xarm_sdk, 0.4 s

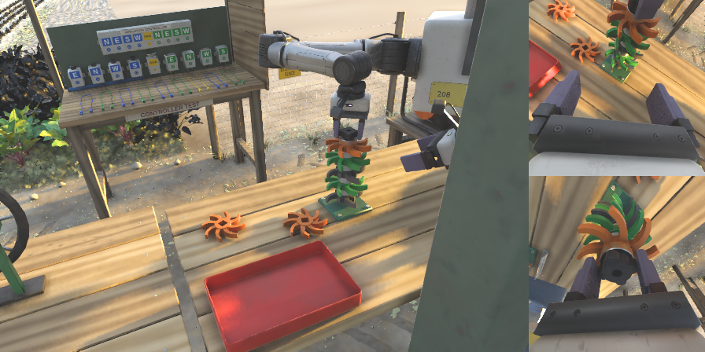R 376 -269 1050, 0 0 -100, 15 -99 0, 51. L 444 -84 1051, -17 -85 -50, -98 20 0, 94. Base. Camera 1286 -17 1491, -74 -43 -52, -46 88 -7
right.set_servo_cartesian([376.4, -268.8, 1049.6, 179.9, -0.1, 8.5])
right.set_gripper_position(464)
left.set_servo_cartesian([443.7, -84.2, 1050.6, -179.7, -60.0, -101.7])
left.set_gripper_position(850)
base.move(0.0, 0.0, 0.0)

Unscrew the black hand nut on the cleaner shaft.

right.set_servo_cartesian([375.7, -269.7, 1049.7, 180.0, -0.1, 61.4])
right.set_gripper_position(378)
left.set_servo_cartesian([443.3, -84.6, 1050.7, -179.6, -60.0, -101.9])
base.move(0.0, 0.1, 0.0)
